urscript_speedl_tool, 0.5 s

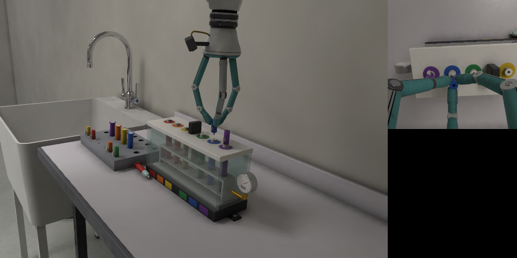R 60 204 711, 0 100 0, -10 0 100, 7, tips 0 -8 198, 10 6 199, -8 5 199. Base. Camera 411, 2 30 95, 100 -5 0

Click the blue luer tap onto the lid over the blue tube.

speedl(in_tool([-0.002, -0.004, 0.013, -0.07, 0.01, 0.11]), a=5)
rq_move(251)
set_thumb([0.000, 0.000, 0.000])
set_index([0.000, 0.000, 0.000])
set_middle([0.000, 0.000, 0.000])
set_base([0.000, 0.000, 0.000])
